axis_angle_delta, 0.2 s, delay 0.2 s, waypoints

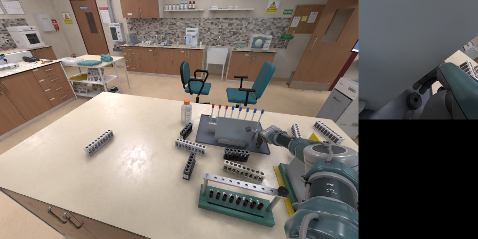R 451 -778 24, 7 -12 -99, 52 -84 14, 38, tips 15 20 124, 24 73 125, 6 73 126, -10 41 66, -22 39 59. Base. Head -29 35. Camera 130 -50 657, 71 -39 -58, -48 -88 0

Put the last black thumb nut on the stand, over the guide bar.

position: 0.0 -0.1 0.0; rotation: 0.57 -0.43 0.70 0.7; gripper: 2.3; thumb: 0.0 0.8 0.0; index: 0.0 -0.7 0.0; middle: 0.0 -1.0 0.0; ring: 0.0 0.0 0.0; little: 0.0 0.0 0.0
base: 0.1 0.0 0.0
head: 0.1 -0.1
